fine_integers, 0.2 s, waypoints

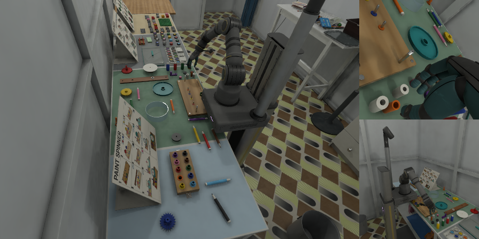R 152 -417 86, 0 0 -100, 92 39 0, 28, tips 13 19 105, 20 60 105, 5 60 105. Base. Camera 525 754 858, -17 -65 -74, -98 20 5
15177,-41689,8569,-17305,-26209,-33,2805,1257,1918,10490,2003,5988,10549,547,5978,10524,0,0,0

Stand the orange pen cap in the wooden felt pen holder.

15147,-41679,8000,-17191,-26289,-40,2705,1264,2057,10492,2001,5841,10548,546,5831,10522,-1,14,0
